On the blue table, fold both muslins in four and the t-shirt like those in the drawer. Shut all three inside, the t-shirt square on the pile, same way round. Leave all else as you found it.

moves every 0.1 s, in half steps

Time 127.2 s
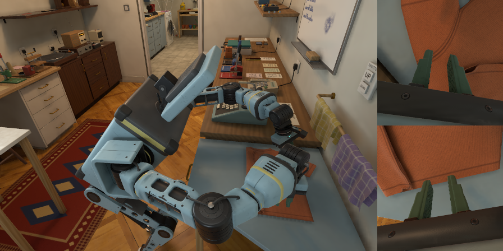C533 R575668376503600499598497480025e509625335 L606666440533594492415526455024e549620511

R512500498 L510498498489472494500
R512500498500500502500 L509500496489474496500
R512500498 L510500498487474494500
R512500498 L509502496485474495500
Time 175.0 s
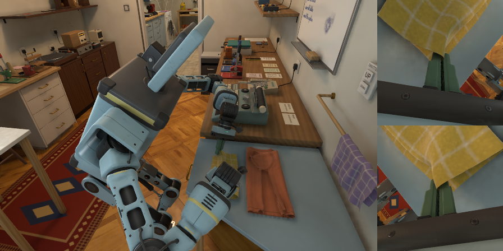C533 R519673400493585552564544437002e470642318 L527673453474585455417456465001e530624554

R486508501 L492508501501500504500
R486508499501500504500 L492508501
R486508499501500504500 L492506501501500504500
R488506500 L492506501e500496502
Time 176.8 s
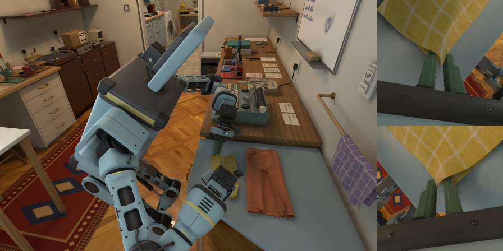C533 R514675399490584553562547437013e466643317 L525675454471585455418454465012e530624554

R494496481 L500496520
R494496479 L502496522
R494494479 L504494522
R496492478 L504492522
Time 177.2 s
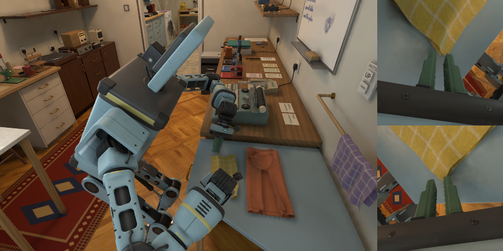C533 R513674395490584553562547437013e463639314 L525674459471584455418454465012e527623559

R498488478 L506488521
R498484480 L505484517
R501480482 L507480515
R503478483 L507478513
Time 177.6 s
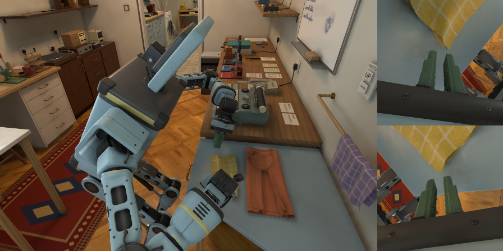C533 R513670390490584553562547437013e461636312 L526670463471584455418454465012e525621562

R503474485 L508476511
R504474489 L507474507
R503478493 L507478505
R503484495 L505484503
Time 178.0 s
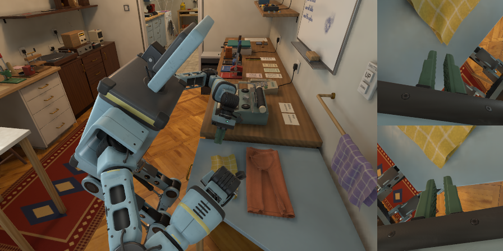C533 R514665388490584553562547437013e461634311 L528665464471585455418454465012e524619563

hold
hold
R500500500 L500500500
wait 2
L501498496504494499500
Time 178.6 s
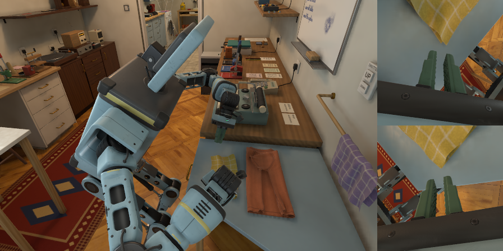C533 R514664388490584553562547437013e461634311 L528664464472585455419454464012e524618563

L505496493510490498500
L504494489514486497500
L505494485516482497509e523478473
L506494480519480494500e529478468
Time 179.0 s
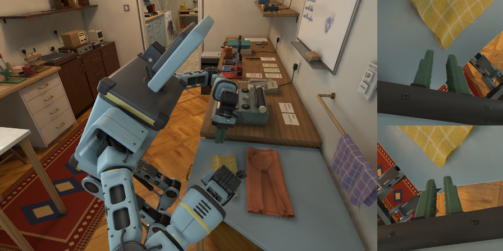C533 R514664388490584553562547437013e461634311 L529663461479590462423461450021e528615559

L508494476521478494500e533482457
L505496475521476494500e534482451
L507496472521476494508
L507496470519478494500
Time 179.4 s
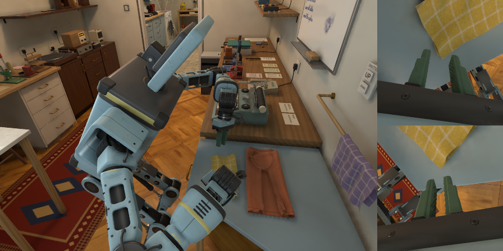C533 R514665388490584553562547437013e461634311 L531662455489596474432474432029e535611548

L506498468519478494500
L504500467522478496500
L506500466521476494508
L505500464521476494500
